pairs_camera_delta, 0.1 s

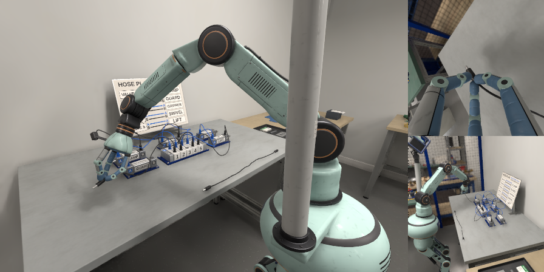R -321 135 650, -31 93 -18, 40 30 86, 6, tips 0 -18 146, 8 0 142, -7 0 143. Base. Camera 1321, 3 -93 -36

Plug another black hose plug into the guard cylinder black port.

position x=+2 y=-46 z=-15 rotation rx=+7.9 ry=+2.3 rz=-5.2 grip=-6 thumb thumb_x=+0 thumb_y=+0 thumb_z=+0 index index_x=-8 index_y=-1 index_z=-4 middle middle_x=+7 middle_y=-1 middle_z=-4 | base forward=+0 left=+0 turn_left=+0.0
